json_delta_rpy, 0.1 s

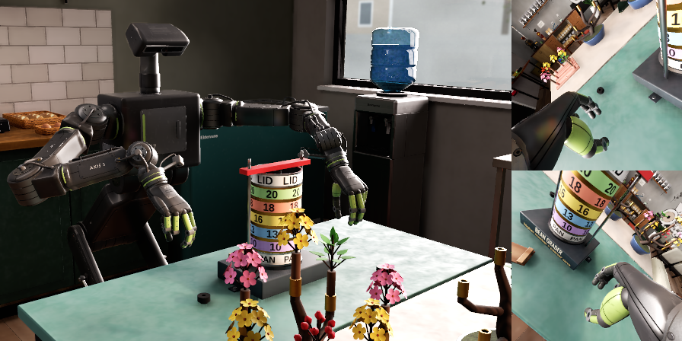R 503 -215 98, -1 1 -100, 99 16 0, 45, tips 15 17 125, 24 77 125, 6 77 125, -10 40 66, -22 39 60. L 647 237 102, 0 1 -100, -99 14 0, 44, tips 15 -17 124, 24 -77 125, 6 -77 125, -10 -41 66, -22 -40 59. Base. Camera 1698 -976 587, -75 63 -22, 64 77 1

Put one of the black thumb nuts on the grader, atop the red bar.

{"right": {"position": {"x": -0.5, "y": 0.2, "z": 0.4}}, "left": {"position": {"x": -0.6, "y": 0.2, "z": 0.3}, "grip": 0.47}, "base": {"forward": 1.4, "left": -0.4, "turn_left": 0.0}}
